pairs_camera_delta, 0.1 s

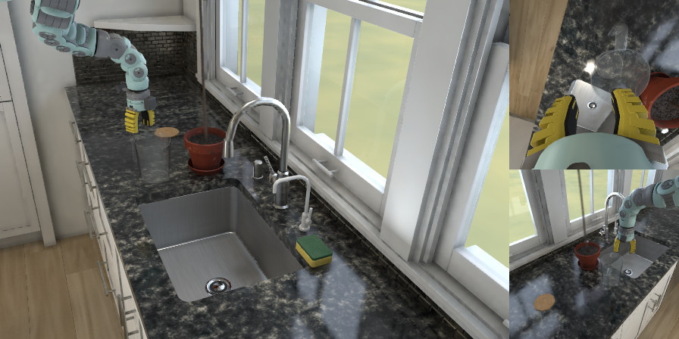R -362 -138 1520, -5 88 48, 50 -40 77, 48. Camera 1074, 4 -88 -48

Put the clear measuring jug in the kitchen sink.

position x=-10 y=+16 z=+14 rotation rx=+0.1 ry=+1.1 rz=+0.1 grip=-2
